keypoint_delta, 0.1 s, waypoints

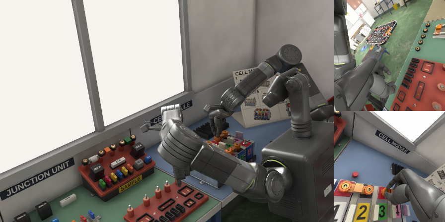R 154 736 1342, 0 100 -1, -39 1 92, 1, tips 15 35 124, 16 58 125, 6 43 74, -10 40 66, -21 39 59. L -20 720 1010, 0 100 0, -17 0 99, 20, tips 15 -22 124, 15 -71 126, 7 -43 74, -10 -40 66, -22 -39 59. Base. Camera 1724, -3 41 91, 100 8 0

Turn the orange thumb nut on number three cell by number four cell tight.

R501505500478499497520499502t502500500i499502501m500500499r500500500l500500499 L500500502499500503500500494t500500500i500500500m500500499r500500500l501500499 B500500500
